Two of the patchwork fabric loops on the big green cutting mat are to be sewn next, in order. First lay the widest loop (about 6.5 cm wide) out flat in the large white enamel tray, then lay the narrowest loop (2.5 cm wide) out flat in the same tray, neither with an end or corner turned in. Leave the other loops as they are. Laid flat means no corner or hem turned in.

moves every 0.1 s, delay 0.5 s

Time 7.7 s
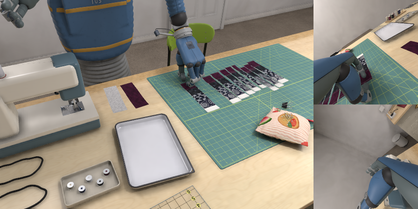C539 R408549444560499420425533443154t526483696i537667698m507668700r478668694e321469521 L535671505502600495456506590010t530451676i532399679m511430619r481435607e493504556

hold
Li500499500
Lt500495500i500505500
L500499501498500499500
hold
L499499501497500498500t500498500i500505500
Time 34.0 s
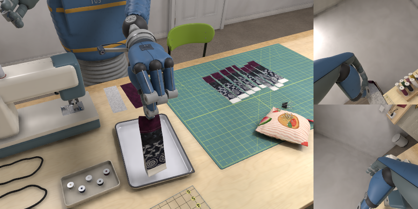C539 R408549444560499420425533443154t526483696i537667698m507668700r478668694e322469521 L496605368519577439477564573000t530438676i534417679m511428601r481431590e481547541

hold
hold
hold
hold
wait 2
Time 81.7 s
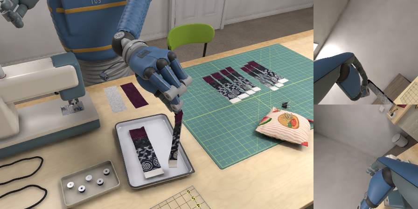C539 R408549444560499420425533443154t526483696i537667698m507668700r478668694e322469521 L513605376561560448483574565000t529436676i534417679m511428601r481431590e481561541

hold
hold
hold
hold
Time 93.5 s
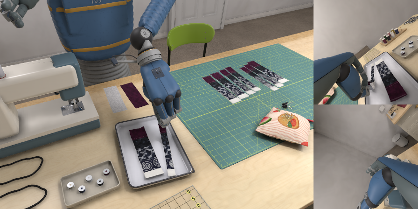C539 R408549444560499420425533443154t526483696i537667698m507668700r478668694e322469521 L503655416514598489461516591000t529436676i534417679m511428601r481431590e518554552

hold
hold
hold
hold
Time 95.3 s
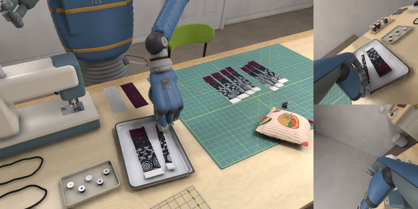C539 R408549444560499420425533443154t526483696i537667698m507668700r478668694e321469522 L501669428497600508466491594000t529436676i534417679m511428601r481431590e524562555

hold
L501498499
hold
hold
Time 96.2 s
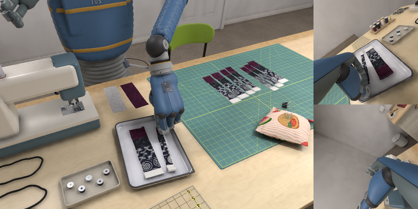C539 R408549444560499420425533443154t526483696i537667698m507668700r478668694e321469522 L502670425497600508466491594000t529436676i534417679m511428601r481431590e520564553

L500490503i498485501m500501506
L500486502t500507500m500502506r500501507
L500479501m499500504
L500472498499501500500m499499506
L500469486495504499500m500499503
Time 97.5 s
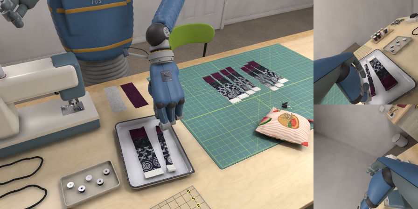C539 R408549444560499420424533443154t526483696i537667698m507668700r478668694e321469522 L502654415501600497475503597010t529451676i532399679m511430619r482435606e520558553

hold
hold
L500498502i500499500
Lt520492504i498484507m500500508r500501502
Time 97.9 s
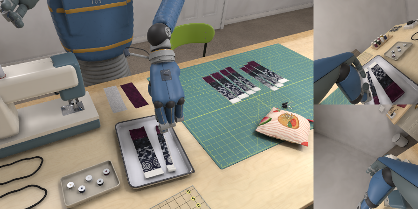C539 R408549444560499420425533443154t526483696i537667698m507668700r478668694e321469522 L502651409502600490480510597010t529451676i532399679m511430619r482435606e520558552

Lt556465497i498447512m498482551r500501525
Lt571438479i505402494m495413579r495459575
Lt553421456i513402472m497344539r489377572
Lt510421444i513444473m500353483r490347520
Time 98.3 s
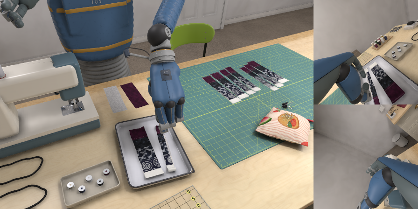C539 R408549444560499420425533443154t526483696i537667698m507668700r478668694e321469522 L502651409502599490480510597010t530451676i532399679m511430619r482435606e520558553

Lt487446459i510482486r495391474
Lt485475482i506491491m501484487
L500498503t491496501i504499500m500517513r499487488
Lt493512517i504511511m500583536r501535522
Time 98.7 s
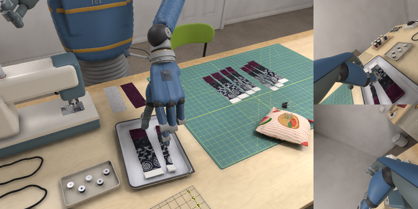C539 R408549444560499420425533443154t526483696i537667698m507668700r478668694e321469522 L502652409502599490480511597046t608389657i536298677m506336702r476385688e520559552

Lt485524526i503534527m501652497r507622521
Lt472531525i503538526m502642429r511658459
Lt469524515i501528517m502578410r509607405
Lt480514506i500516508m501517447
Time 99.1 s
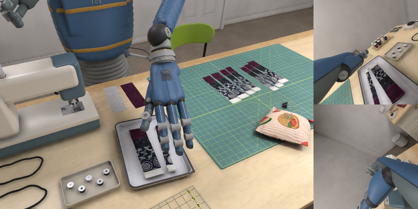C539 R408549444560499420425533443154t526483696i537667698m507668700r478668694e321469522 L502651409502599489480511597042t597336618i546276659m508262669r470277663e520558553

Lt491505501m500502485
Lt497504501m500499491r500499493
L500499502
L502504501498499500500t499503500i500501500m500499495
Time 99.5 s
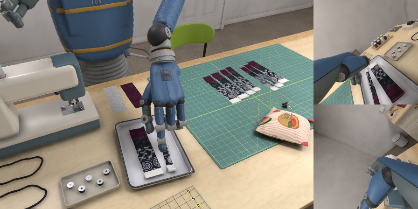C539 R408549444560499420425533443154t526483696i537667699m507668700r478668694e321469522 L502651409502599490480510597000t566368650i551317690m510435625r481440627e520558552

L505510500497498499500
L509520498494497499500
L512528496493496499500
L514533495492496498500
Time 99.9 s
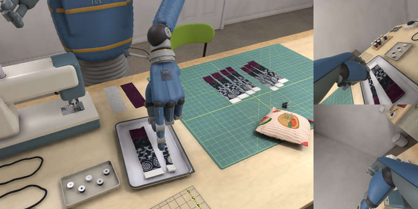C539 R408549444560499420425533443154t526483696i537667698m507668700r478668694e321469522 L502651409502599490480510597000t556375651i550324693m510436605r482440595e520558552

L513534494492496498500
L509526494494497498500
L505518495496498499500
L503508497
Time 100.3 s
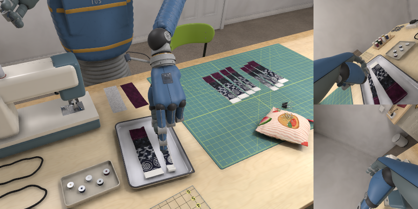C539 R408549444560499420425533443154t526483696i537667698m507668700r478668694e321469522 L505657407504599485477515596000t556377651i550325693m510436603r482440595e520561553

hold
hold
hold
hold
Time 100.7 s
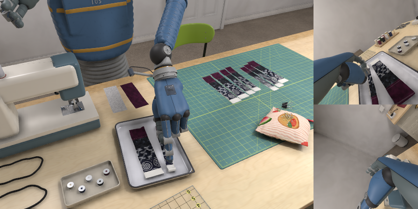C539 R408549444560499420424533443154t526483696i537667698m507668700r478668694e321469522 L508667404506598479474521594000t556377651i550325693m510436603r482440595e517569552

L500500501
L500501499
L501502498
L501502497
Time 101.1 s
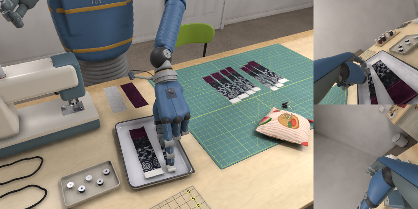C539 R408549444560499420425533443154t526483696i537667698m507668700r478668694e321469522 L509668404506597478474522594000t556377651i550325693m510436603r482440595e516570551

L502501497499499500500
L501500496
L501500496
L501500496
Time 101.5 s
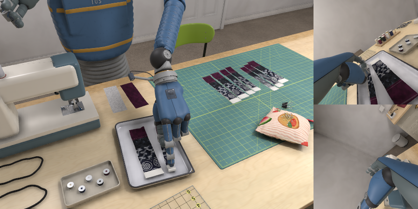C539 R408549444560499420425533443154t526483696i537667698m507668700r478668694e321469522 L509669403506597479474522594000t556377651i550325693m510436603r482440595e515570551

L501502498
L500503499
L500504501
L501503502
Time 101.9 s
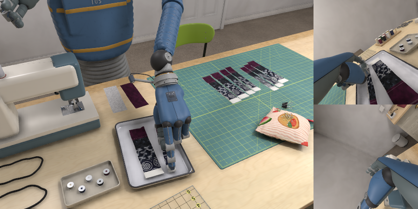C539 R408549444560499420425533443154t526483696i537667698m507668700r478668694e321469522 L509670401506598479473522594000t556377651i550325693m510436603r482440595e512573550

L500501503
hold
hold
L499498504
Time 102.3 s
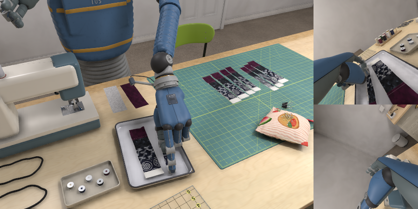C539 R408549444560499420425533443154t526483696i537667698m507668700r478668694e321469522 L510672399506598479473522594000t556377651i550325693m510436603r482440595e507576548

hold
hold
hold
hold
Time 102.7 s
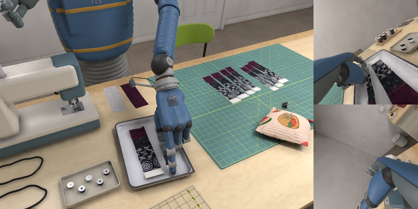C539 R408549444560499420425533443154t526483696i537667698m507668700r478668694e321469522 L510672398506597478473523594000t556377651i550325693m510436603r482440595e506577548

hold
L499497506
hold
hold
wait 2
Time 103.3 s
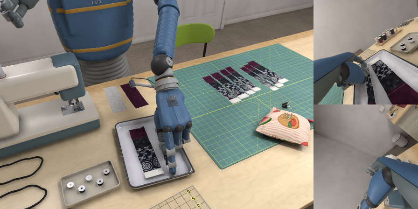C539 R408549444560499420425533443154t526483696i537667698m507668700r478668694e321469522 L510673398506597478473523594000t556377651i550325693m510436603r482440595e506578548

L500491505
L499485506501501500500
L499478509
L498475514e517487505
L496477524500500500500
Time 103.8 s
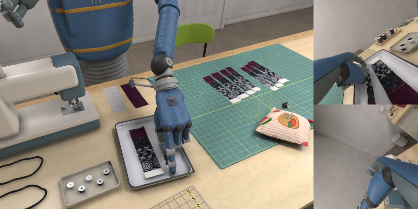C539 R408549444560499420425533443154t526483696i537667698m507668700r478668694e321469522 L510673398506597478473523593000t556377651i550325693m510436603r482440595e506577548

L494481533
L494488531
hold
hold
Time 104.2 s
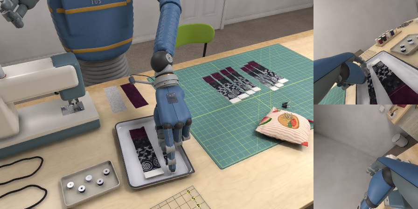C539 R408549444560499420425533443154t526483696i537667698m507668700r478668694e321469522 L510668400506597478474523594000t556377651i550325693m510436603r482440595e511572549

hold
hold
hold
L498497512501500501500
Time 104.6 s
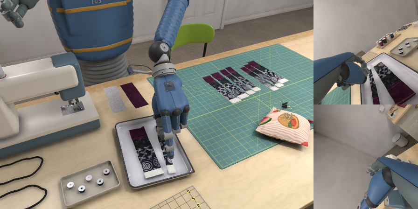C539 R408549444560499420425533443154t526483696i537667698m507668700r478668694e321469521 L508663407507597476473525593000t556377651i550325693m510436603r482440595e522565554

L497497522502500501500
L494497536503500501500
L492497546504500501500
L490498554505500501500e529487519
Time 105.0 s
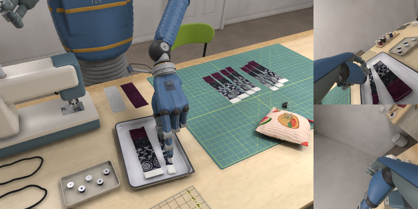C539 R408549444560499420425533443154t526483696i537667698m507668700r478668694e321469521 L508663408506597478474523594000t556377651i550325693m510436603r482440595e523565554

L490498557506500502500e529489520
L490499558507500502500e526489520
L490500556507500502500e523490519
L490504551
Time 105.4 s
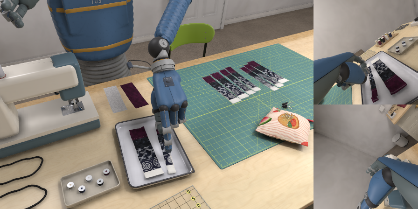C539 R408549444560499420425533443154t526483696i537667698m507668700r478668694e321469521 L506662417506598479473521594000t556377651i550325693m510436603r482440595e530560559

L492509545506501501500
L494510534
L497508524
L498505514
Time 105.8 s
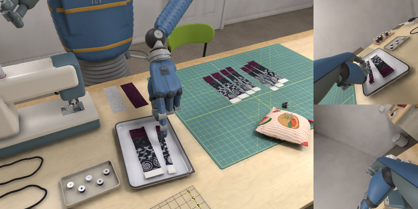C539 R408549444560499420425533443154t526483696i537667698m507668700r478668694e321469521 L502661435505598483472518594000t556377651i550325693m510436603r482440595e541556567

hold
hold
hold
hold
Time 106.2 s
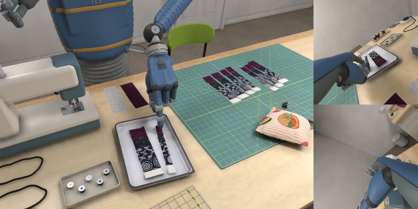C539 R408549444560499420425533443154t526483696i537667698m507668700r478668694e321469521 L500664447504599486473515595000t556377651i550325693m510436603r482440595e546555572

hold
hold
L500499500
hold
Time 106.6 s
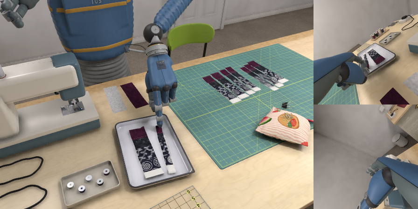C539 R408549444560499420425533443154t526483696i537667699m507668700r478668694e321469521 L499665449504599487473513595000t556377651i550325693m510436603r482440595e546555572

L500499500
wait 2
L500501503499499500500
L499503505498499500500
L499504508
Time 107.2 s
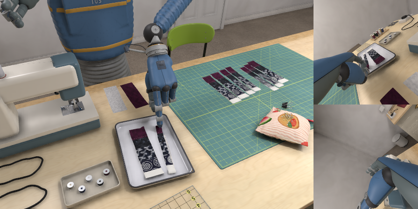C539 R408549444560499420425533443154t526483696i537667698m507668700r478668694e321469521 L499665449504599488473513595000t556377651i550325693m510436603r482440595e546555571

L498504508
L499503509
L499503509e501509501
L499504508
L498505508
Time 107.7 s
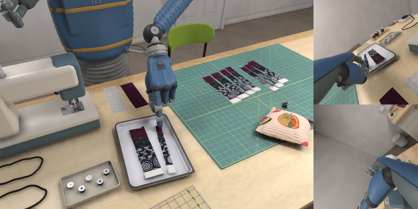C539 R408549444560499420425533443154t526483696i537667698m507668700r478668694e321469521 L499667449504599486472514595000t556377651i550325693m510436603r482440595e547556572

L498506507
L499506505
hold
hold
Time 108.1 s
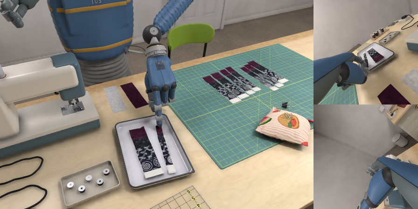C539 R408549444560499420425533443154t526483696i537667698m507668700r478668694e321469521 L499668452504599486472515595000t556377651i550325693m510436603r482440595e547557573

hold
hold
L500494502
L500488503500501500500
